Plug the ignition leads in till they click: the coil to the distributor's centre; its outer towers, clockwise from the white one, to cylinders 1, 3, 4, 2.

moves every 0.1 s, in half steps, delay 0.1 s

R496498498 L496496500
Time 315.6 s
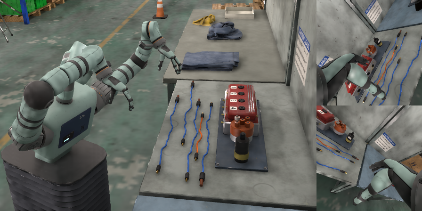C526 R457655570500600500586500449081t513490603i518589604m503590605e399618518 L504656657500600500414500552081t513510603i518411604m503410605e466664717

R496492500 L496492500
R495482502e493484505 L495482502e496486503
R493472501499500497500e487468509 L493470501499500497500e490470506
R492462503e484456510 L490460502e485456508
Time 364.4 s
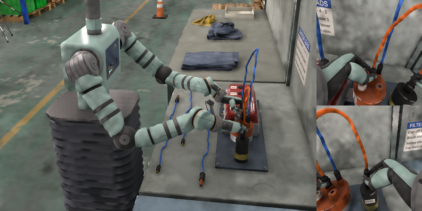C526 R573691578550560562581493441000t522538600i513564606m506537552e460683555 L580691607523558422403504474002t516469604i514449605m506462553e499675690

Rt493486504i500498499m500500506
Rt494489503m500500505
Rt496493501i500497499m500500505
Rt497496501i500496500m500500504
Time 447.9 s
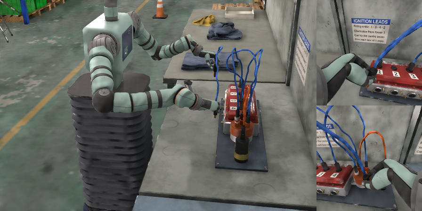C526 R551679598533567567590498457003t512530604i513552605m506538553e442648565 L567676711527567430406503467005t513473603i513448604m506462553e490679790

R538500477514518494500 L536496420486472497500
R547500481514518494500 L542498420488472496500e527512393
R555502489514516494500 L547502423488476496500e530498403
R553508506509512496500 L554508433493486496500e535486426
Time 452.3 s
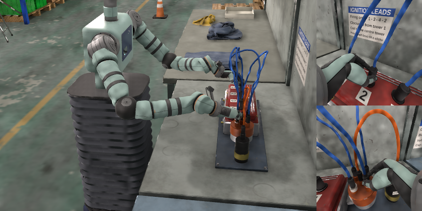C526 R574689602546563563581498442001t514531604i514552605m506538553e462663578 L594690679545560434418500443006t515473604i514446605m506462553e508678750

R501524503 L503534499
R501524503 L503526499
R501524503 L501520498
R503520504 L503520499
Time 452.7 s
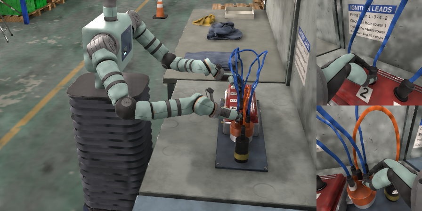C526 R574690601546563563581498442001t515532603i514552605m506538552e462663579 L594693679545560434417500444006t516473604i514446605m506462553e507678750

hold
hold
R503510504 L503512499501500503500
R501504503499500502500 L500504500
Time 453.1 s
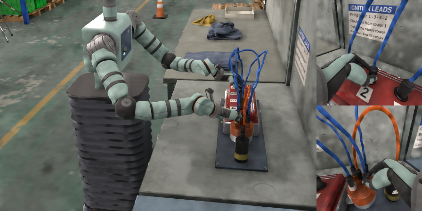C526 R574690601546563563581498442001t515531603i514552605m506538552e462663579 L594693679545560434417500444006t516473604i514446605m506462553e507678750

R499496502 L499498502499500502500
R496490503500500500500 L498492504498500499500
R496490503
hold
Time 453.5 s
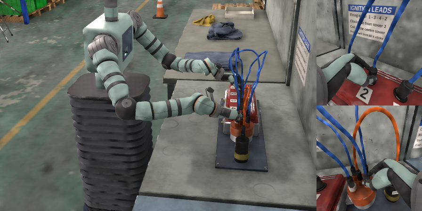C526 R574690601546563563581498442001t514531604i513552605m506538552e461663578 L594692679545560434417500444006t514473604i513447605m506462553e507679751

Rt505533480i507467481
hold
Rt504526487i505474488 Lt503473488i504527488
Rt501509497i502490497 Lt501490497i501510497
Rt500499500i501500500 Lt500501500i500499500
Rt500499500i500501500 Lt500501500
Rt500499500i500501500 Lt500501500i500498500
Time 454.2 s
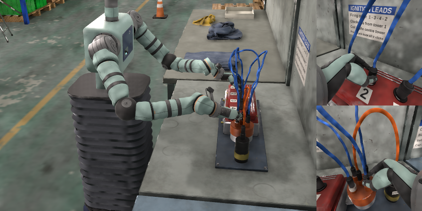C526 R574689601546563563581498442003t513530604i513554605m506538552e460663578 L594692679545560434417500444008t514475604i513445605m506462553e506679751

Rt501498500i500501500 Lt500501500i500498500
Rt501494500i500504500m500500502 Lt500507500i500495500m500500501
Rt500493500i500505500m500499505 Lt500508500i500495500m500501505
Rm500498506 Lt500505500i500497500m500500505
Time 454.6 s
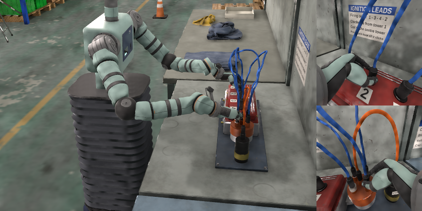C526 R573689601546563563581498442007t513527604i513556605m506537553e460663578 L594692679545560434417500444013t513477604i513442605m506462553e506679751

Ri500501500m500499506 Lm500500505
R497496501i500498500m500500505 L496496503m500500505
R490486493 L489486513t499500500
R480476481 L480476526
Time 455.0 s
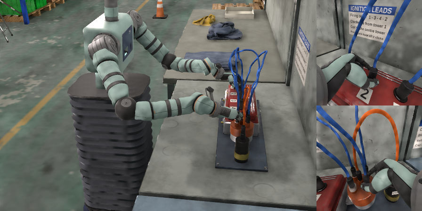C526 R573689601546563563581498442013t513522604i513559605m506536560e460663578 L594692679545560434417500444019t513482604i513439605m506463559e506679751

R466466474m500500501 L468466538
R454460470 L454462546e478516540
R440458472 L440462548m500500501e470518543
R428460473t500496501i500503500 L431462548t500503500i499497500e462522539
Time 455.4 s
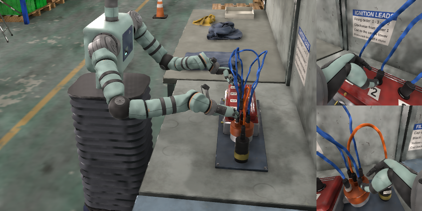C526 R567683595546563562581498442013t513522604i513558605m506536562e454658572 L587686687545560434417500444019t512483604i513439605m506463562e502682758

R424464478t500490501i500509500 L428466545t500509500i499491500e459524533
R426468483t500488500i500511500 L428472540e458522526
R436474488i500509500 L438476534i500494500e462518521
R448478492 L450480529e470514516
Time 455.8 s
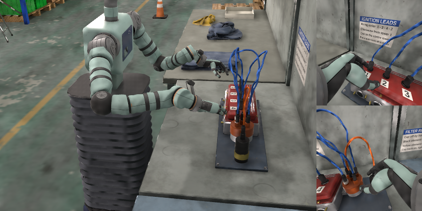C526 R549675589546563562581498442026t513512605i513567606m506536562e435647564 L570678697545560434417500444030t512490604i512431605m506463562e491688767

R462482495 L464486522e477510511
R473488496 L474488516e485506508
R485492499 L486492511
L496496504
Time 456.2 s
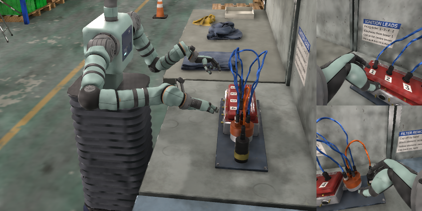C526 R542672587546563562581498442031t513509604i513570605m506536562e430642563 L563676701545560434417500444032t512491604i512430605m506463562e487690768

hold
hold
hold
hold
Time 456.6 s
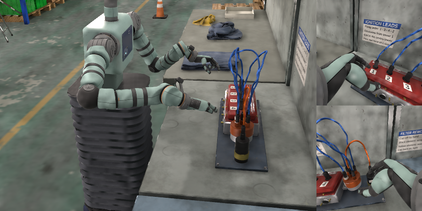C526 R542672587546563563581498442031t513509604i513570605m506536562e429642563 L563675701545560434417500444032t512491604i512430605m506463562e487690769

hold
hold
hold
hold
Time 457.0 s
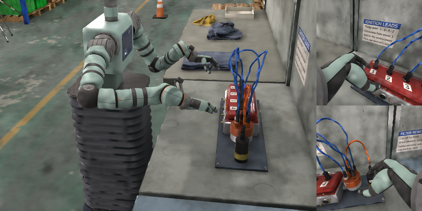C526 R542672587546563563581498442031t513509604i513570605m506536562e429642563 L563675701545560434417500444032t512491604i512430605m506463562e487690769

hold
hold
hold
hold
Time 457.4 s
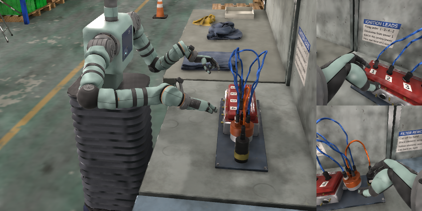C526 R542672587546563563581498442031t513509604i513570605m506536562e429642563 L563675701545560434417500444032t512491604i512430605m506463562e487690769

done
